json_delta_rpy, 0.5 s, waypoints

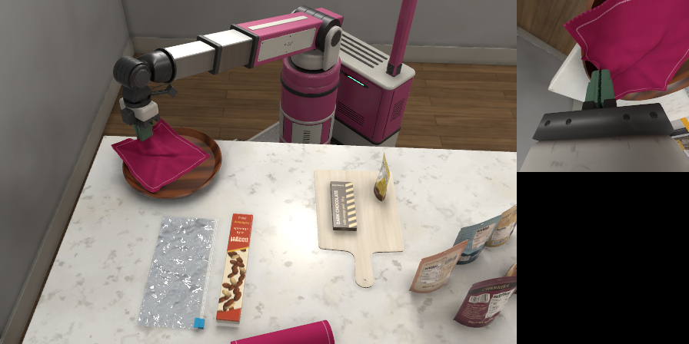R 714 114 56, 7 9 -99, -15 99 8, 2. Camera 1140 1069 986, -44 -51 -74, -75 66 -1

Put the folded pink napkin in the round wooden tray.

{"arm": {"position": {"x": -6.7, "y": 56.8, "z": 35.1}, "rotation": {"roll": -5.8, "pitch": -4.1, "yaw": -5.0}, "grip": 0.01}}
